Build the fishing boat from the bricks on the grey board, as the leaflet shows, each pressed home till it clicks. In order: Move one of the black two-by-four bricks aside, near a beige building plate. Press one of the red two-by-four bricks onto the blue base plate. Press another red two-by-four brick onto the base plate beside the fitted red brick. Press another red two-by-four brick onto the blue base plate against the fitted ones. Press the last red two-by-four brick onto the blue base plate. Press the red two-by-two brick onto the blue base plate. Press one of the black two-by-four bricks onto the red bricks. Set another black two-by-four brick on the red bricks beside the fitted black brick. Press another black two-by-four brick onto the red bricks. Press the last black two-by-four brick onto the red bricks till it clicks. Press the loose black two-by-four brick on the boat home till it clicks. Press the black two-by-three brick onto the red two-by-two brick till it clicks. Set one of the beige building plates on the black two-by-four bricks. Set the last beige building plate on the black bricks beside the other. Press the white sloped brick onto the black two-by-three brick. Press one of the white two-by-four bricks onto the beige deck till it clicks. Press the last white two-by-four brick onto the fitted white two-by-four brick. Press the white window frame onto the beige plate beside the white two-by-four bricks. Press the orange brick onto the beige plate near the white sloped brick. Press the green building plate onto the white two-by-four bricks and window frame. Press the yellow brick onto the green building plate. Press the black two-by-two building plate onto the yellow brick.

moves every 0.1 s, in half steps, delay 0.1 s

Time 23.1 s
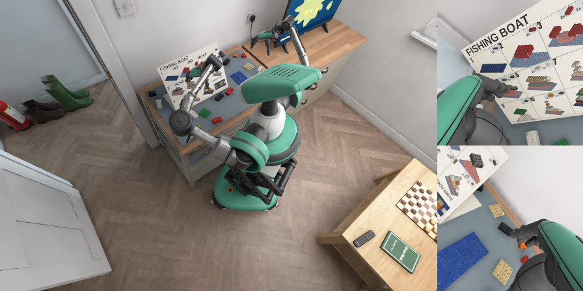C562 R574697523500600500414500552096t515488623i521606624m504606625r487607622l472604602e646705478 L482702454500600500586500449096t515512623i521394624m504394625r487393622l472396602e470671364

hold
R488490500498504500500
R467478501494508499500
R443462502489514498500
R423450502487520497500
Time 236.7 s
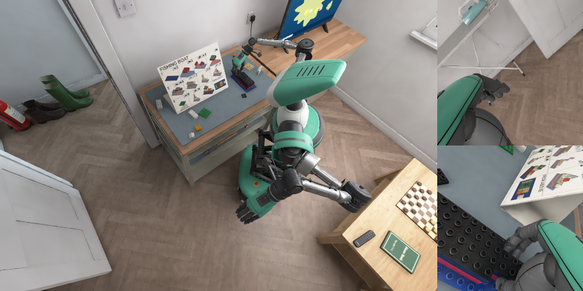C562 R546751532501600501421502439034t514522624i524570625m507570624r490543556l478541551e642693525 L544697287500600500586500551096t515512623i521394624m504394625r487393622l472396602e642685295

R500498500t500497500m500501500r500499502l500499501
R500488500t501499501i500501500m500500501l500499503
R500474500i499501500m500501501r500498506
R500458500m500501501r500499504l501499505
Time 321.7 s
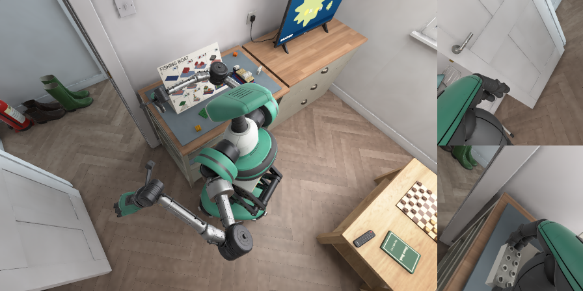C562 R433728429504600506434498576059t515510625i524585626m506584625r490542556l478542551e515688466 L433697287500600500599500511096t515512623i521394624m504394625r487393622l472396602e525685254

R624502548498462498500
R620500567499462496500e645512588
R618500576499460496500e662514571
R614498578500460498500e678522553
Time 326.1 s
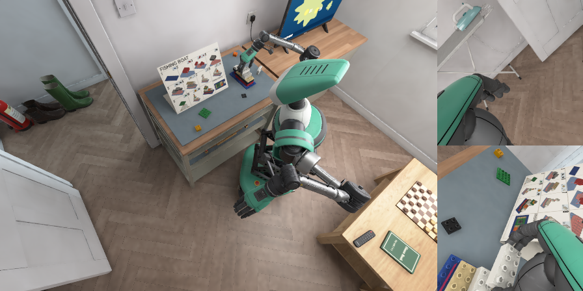C562 R556729517495600505421500439059t515510625i524584626m506584626r490543556l478542551e656703528 L547697293500600500587500548096t515512623i521394624m504394625r487393622l472396602e646685299

B486481515
B490485511
B493490507
B496495504
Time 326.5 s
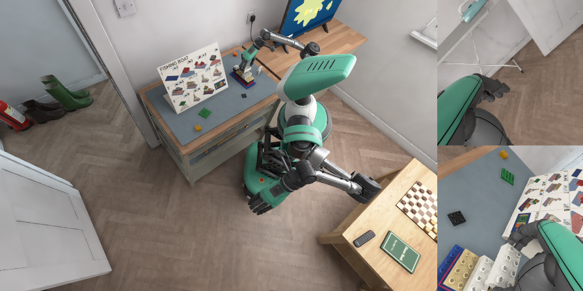C562 R558729520495600505423500436059t515510625i524584626m506584626r490543556l478542551e657703534 L558697296500600500585500552096t515512623i521394624m504394625r487393622l472396602e656685305

hold
hold
hold
hold
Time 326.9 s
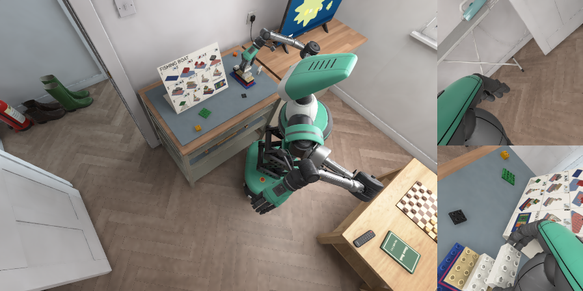C562 R558729520495600505423500436059t515510625i524584626m506584626r490543556l478542551e657703535 L559697296500600500585500552096t515512623i521394624m504394625r487393622l472396602e657685306

hold
hold
hold
R507504494
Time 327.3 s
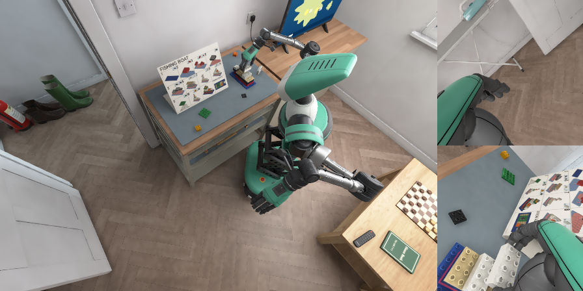C562 R558729520495600505423500436059t515510625i524584626m506584626r490543556l478542551e657703535 L559697296500600500585500552096t515512623i521394624m504394625r487393622l472396602e657685306

R512512491
R511520494
R506524499
R500516500
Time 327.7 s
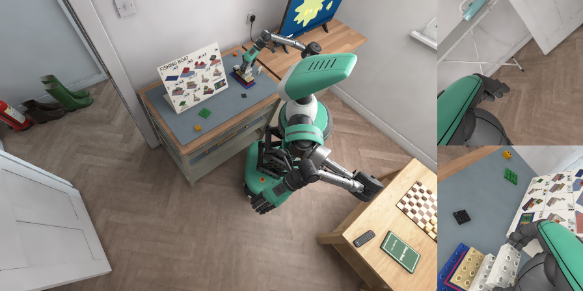C562 R560732519495600505423500436059t515510625i524584626m506584626r490543556l478542551e660703533 L559697296500600500585500552096t515512623i521394624m504394625r487393622l472396602e657685306

hold
hold
hold
R513508501504502509500t502523497i499489499m500487498r500500501
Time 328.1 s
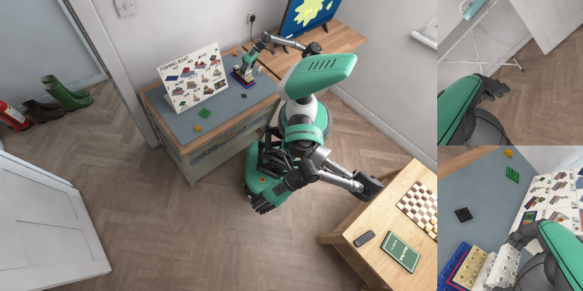C562 R560733519495600505423500436059t515510625i524584626m506584626r490543556l478542551e660703533 L559697296500600500585500552096t515512623i521394624m504394625r487393622l472396602e657685306

R523518503506502517500t504537492i498482498m500481496
R519516504505500513500t504540490i498481498m500479495
R506510501t503541488i499480497m499478494
R500506500r500500499
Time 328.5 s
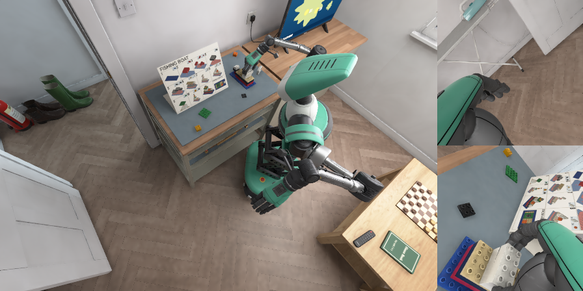C562 R563736519487599508423495436057t516512625i523584626m506584625r490543557l478542551e668705528 L559697296500600500585500552096t515512623i521394624m504394625r487393622l472396602e657685306

R498504500i499479497
hold
hold
hold
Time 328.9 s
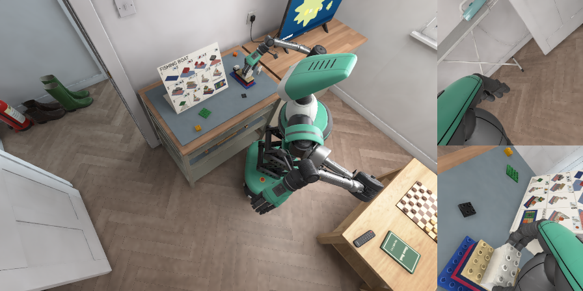C562 R563737519487599508423495436057t515512624i523584626m506584625r490543556l478542551e668705528 L559697296500600500585500552096t515512623i521394624m504394625r487393622l472396602e657685306

hold
R500502500
R498502500
R496502501
R492502502
